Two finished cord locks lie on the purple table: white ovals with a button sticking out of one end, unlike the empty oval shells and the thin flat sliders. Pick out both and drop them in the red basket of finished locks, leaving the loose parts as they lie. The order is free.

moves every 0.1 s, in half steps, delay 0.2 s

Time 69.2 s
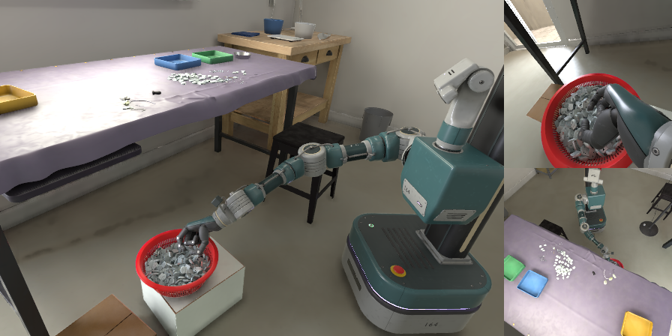C530 R467680417471566431414513549012t518527607i518564608m506544563r490543557l478542551e568627485

Rm500500505l500500504
Rm500499504r500500502l500500503
Rr500500502
Rl500500502
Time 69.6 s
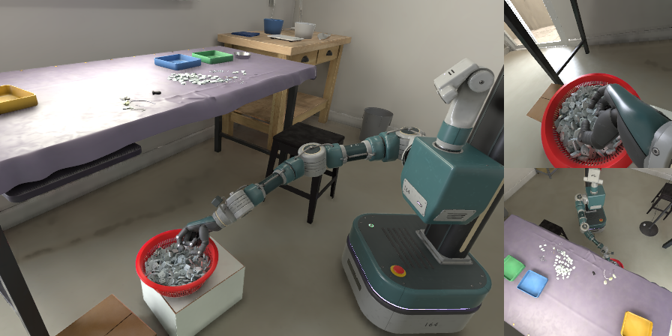C530 R467680417471566431414513549014t517526607i517568608m506544572r490541563l478539557e568627485

Rm500500501r500500502
hold
Rt500499500
R505492503t499494500i499506500
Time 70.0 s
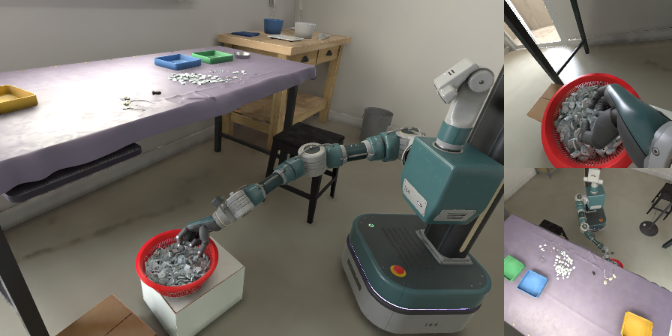C530 R467680417471566431414513549014t517526606i517568608m506543574r491540565l478539559e568627485

R509480504t498491500i499509500
R515460510e496474538
R525440514t500496500e494462553
R532424518e497454565
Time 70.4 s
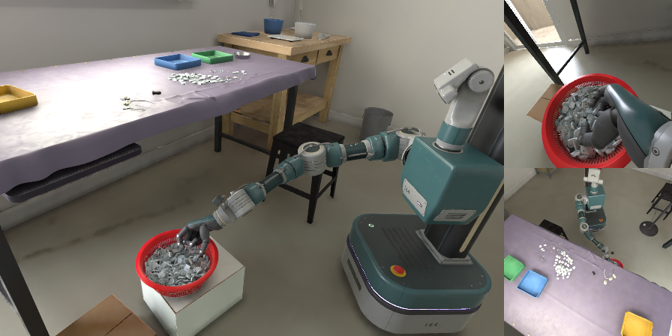C530 R467678417471566431414513549022t516521606i517573608m506543574r491540566l478539560e568627487

R536416519
R536414519
R532418520
R526434514
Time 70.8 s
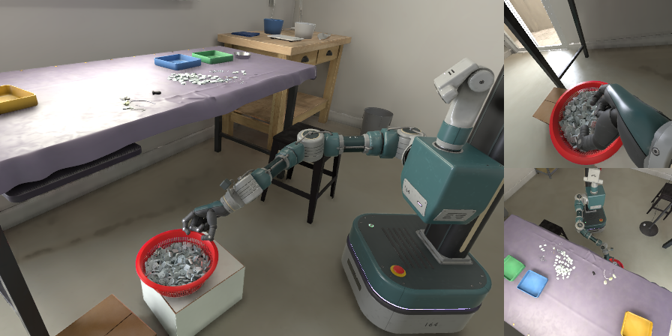C530 R473664420470566431414513550028t516517607i516577608m506543574r491540566l478539560e567618499

R519454509e505472526
R512474505
R505488503
hold
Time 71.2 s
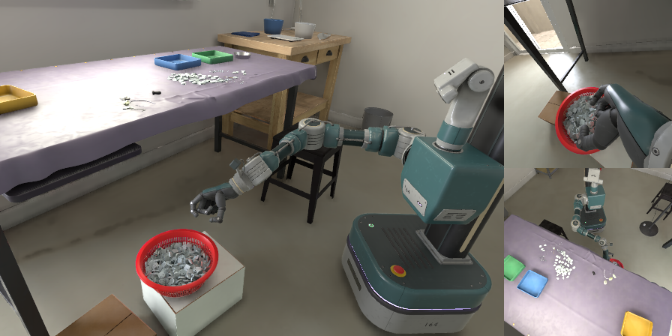C530 R479651424471566431414513549028t516517607i516577608m506543574r491540566l478539560e568611508

hold
hold
hold
hold
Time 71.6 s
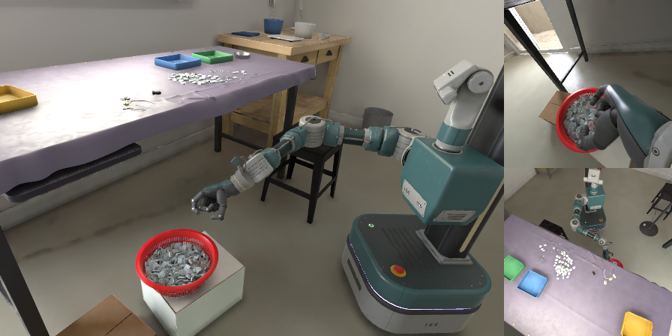C530 R479650424471566431414513549028t516517607i516577608m506543574r491540566l478539560e568610508

hold
R500500500
hold
hold
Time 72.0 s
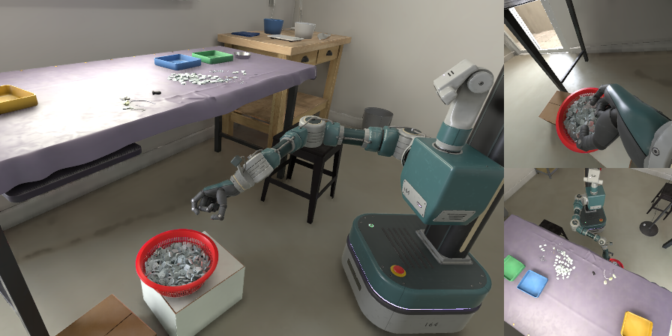C530 R479650424471566431414513549028t516517607i516577608m506543574r491540566l478539560e568610508

hold
hold
hold
hold
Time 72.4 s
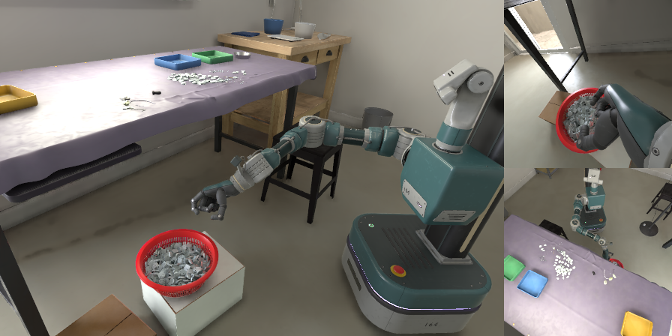C530 R479650424471566431414513549028t516517607i516577608m506543574r491540566l478539560e568610508

hold
hold
hold
hold
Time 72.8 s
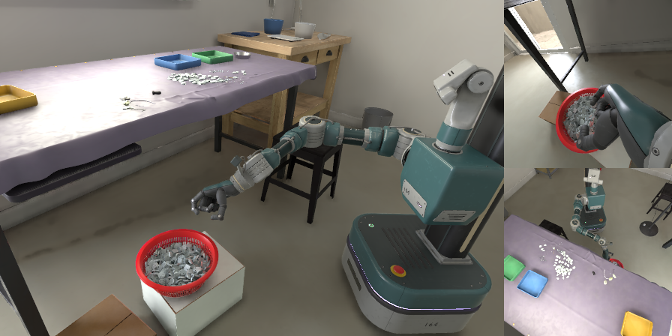C530 R479650424471566431414513549028t516517607i516577608m506543574r491540566l478539560e568610508

hold
hold
hold
hold
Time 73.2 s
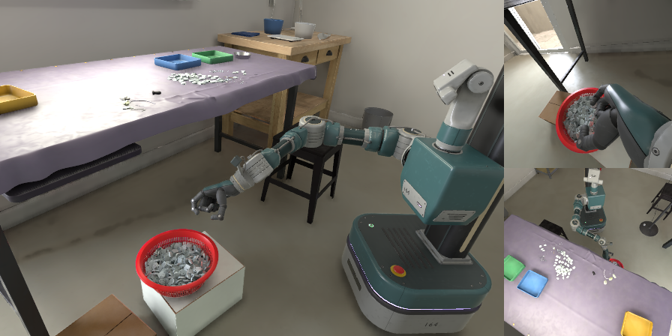C530 R479650424471566431414513549028t516517607i516577608m506543574r491540566l478539560e568610508

hold
hold
hold
hold
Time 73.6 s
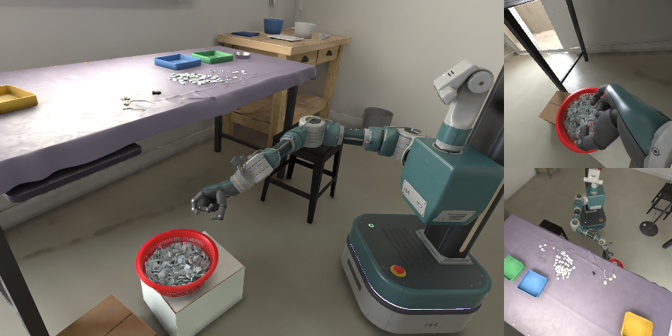C530 R479650424471566431414513549028t516517607i516577608m506543574r491540566l478539560e568610508

hold
hold
hold
hold
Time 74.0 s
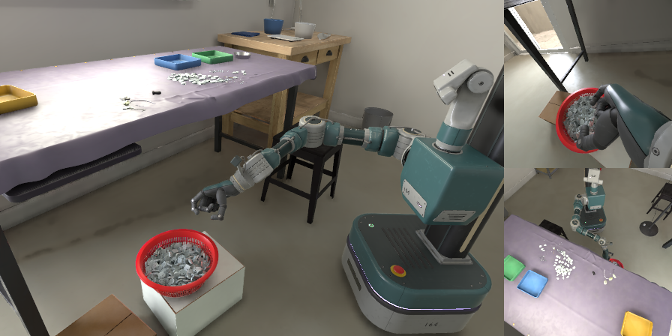C530 R479650424471566431414513549028t516517607i516577608m506543574r491540566l478539560e568610508

hold
hold
hold
hold
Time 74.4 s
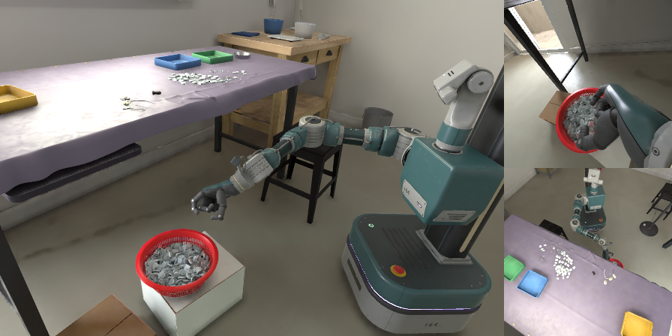C530 R479650424471566431414513549028t516517607i516577608m506543574r491540566l478539560e568610508

hold
hold
hold
hold
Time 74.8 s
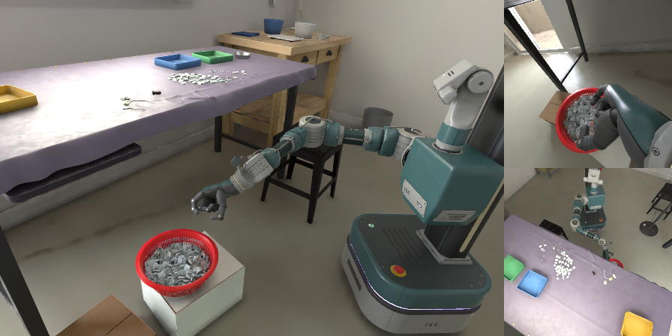C530 R479650424471566431414513549028t516517607i516577608m506543574r491540566l478539560e568610508

hold
hold
hold
hold
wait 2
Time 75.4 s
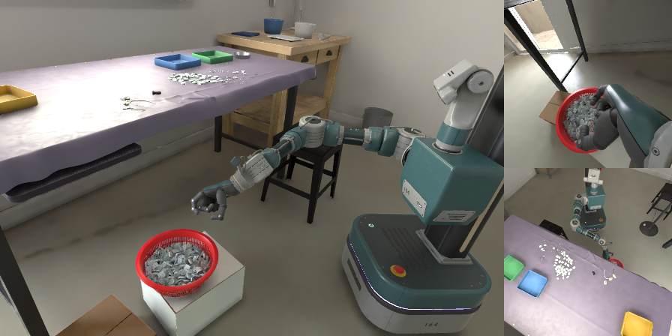C530 R479650424471566431414513549028t516517607i516577608m506543574r491540566l478539560e568610508

hold
hold
hold
hold
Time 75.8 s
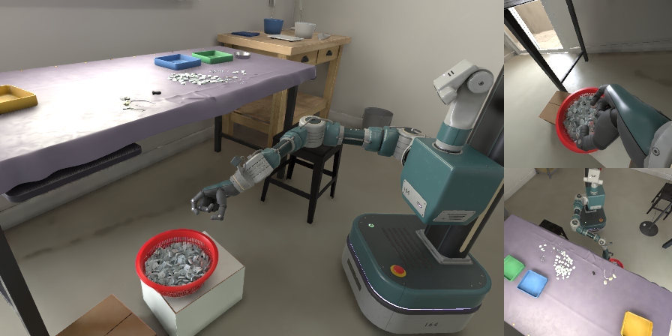C530 R479650424471566431414513549028t516517607i516577608m506543574r491540566l478539560e568610508

hold
hold
hold
hold
hold
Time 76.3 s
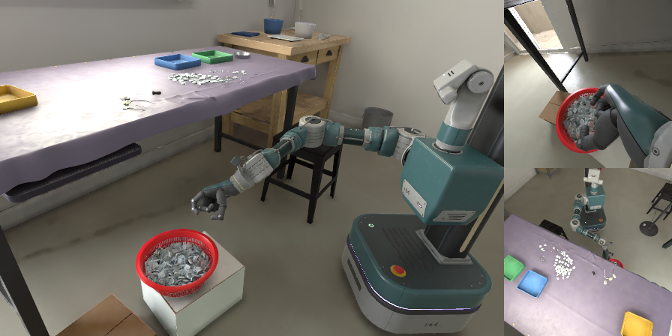C530 R479650424471566431414513549028t516517607i516577608m506543574r491540566l478539560e568610508

hold
hold
hold
hold
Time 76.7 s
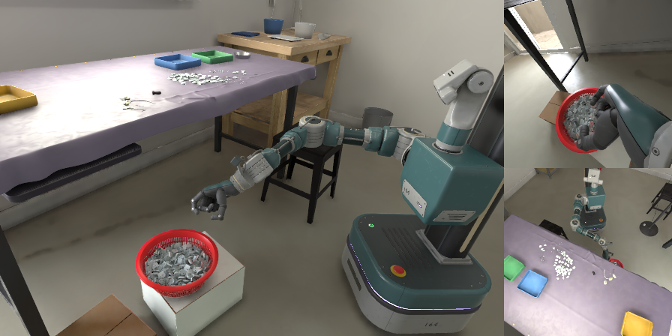C530 R479650424471566431414513549028t516517607i516577608m506543574r491540566l478539560e568610508

done
